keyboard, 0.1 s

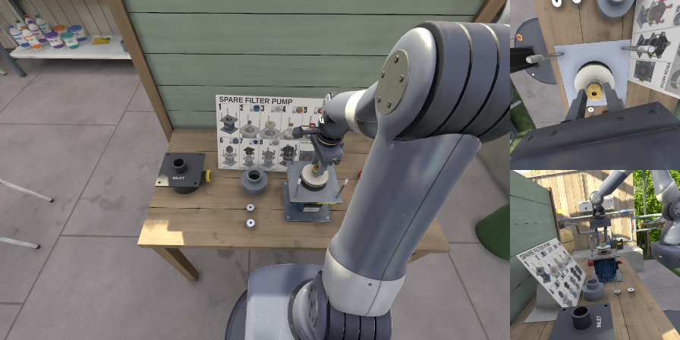R 195 576 430, -1 100 -1, -19 1 98, 34. Base. Camera 799, 0 81 59, 100 0 0

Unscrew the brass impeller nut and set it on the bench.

> e13
